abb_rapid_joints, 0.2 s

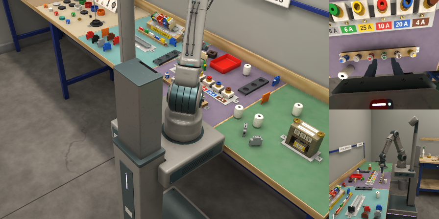R joints -36 21 8 130 -6 29 49, 333 259 91, 0 0 -100, 1 -100 0, 40. Torso joints 531. Base. Camera -639 -688 968, 52 59 -62, 77 -64 3
MoveAbsJ [-36.0,21.3,8.4,129.8,-5.9,29.1,48.5], vmax, fine, tool0;
g_MoveTo 40.3;
Set_torso [530.9];
Set_base [0.0,0.0,0.0];

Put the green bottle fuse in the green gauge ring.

MoveAbsJ [-36.1,22.1,8.2,129.8,-6.1,28.2,48.6], vmax, fine, tool0;
Set_base [-0.1,0.0,0.0];
